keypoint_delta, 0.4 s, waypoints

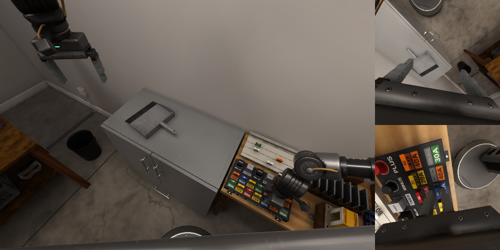R 348 751 181, 0 100 0, -51 0 -86, 18. L -314 298 411, 0 100 0, -100 0 -5, 110. Base. Camera 805, 0 79 62, 100 0 0

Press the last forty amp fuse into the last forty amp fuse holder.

R530470539502500506498500498 L499500500 B500500500
